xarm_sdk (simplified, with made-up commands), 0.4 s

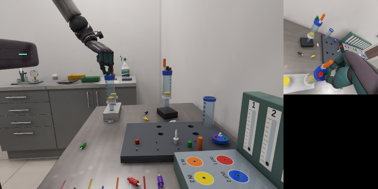R 307 349 225, 5 -1 -100, 96 -29 5, 1, tips 15 34 125, 16 57 126, 6 44 69, -10 40 61, -21 39 55. Base. Camera 594 -337 290, -19 95 -23, 98 19 -3
arm.set_servo_cartesian([306.7, 348.6, 224.8, 177.1, -0.3, 73.0])
arm.set_gripper_position(12)
arm.move_thumb(15.2, 33.8, 124.7)
arm.move_index(16.0, 56.8, 125.7)
arm.move_middle(6.3, 43.6, 68.7)
arm.move_ring(-9.9, 40.0, 60.7)
arm.move_little(-21.5, 39.4, 55.1)
base.move(0.0, 0.0, 0.0)

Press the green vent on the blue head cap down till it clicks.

arm.set_servo_cartesian([305.8, 349.2, 226.9, 176.7, -0.2, 73.0])
arm.set_gripper_position(2)
arm.move_thumb(15.9, 40.0, 123.1)
arm.move_index(16.9, 51.1, 123.8)
arm.move_middle(6.3, 44.6, 65.9)
arm.move_ring(-10.0, 40.9, 60.0)
arm.move_little(-21.2, 40.1, 54.4)
